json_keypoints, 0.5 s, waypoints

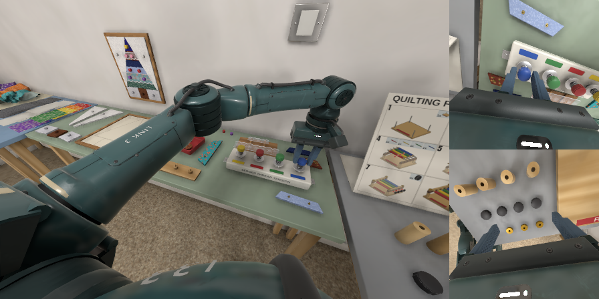R 314 -475 142, 0 0 -100, 0 -100 0, 110. L 515 -79 83, 0 0 -100, -11 99 0, 31. Base. Head 21 40. Camera 109 30 407, 72 27 -64, 35 -94 0
{"right": {"points": [313.9, -474.7, 262.0, 314.1, -409.8, 142.0, 314.0, -539.8, 142.1]}, "left": {"points": [514.3, -78.6, 203.3, 511.7, -53.4, 83.3, 517.5, -104.0, 83.3]}, "base": [0.0, 0.0, 0.000], "head": [0.359, 0.690]}

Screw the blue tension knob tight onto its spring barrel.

{"right": {"points": [313.9, -474.6, 261.2, 314.0, -409.7, 141.2, 313.9, -539.7, 141.2]}, "left": {"points": [514.0, -79.0, 202.9, 488.9, -70.1, 82.9, 539.9, -87.3, 83.0]}, "base": [-0.1, 0.1, 0.000]}
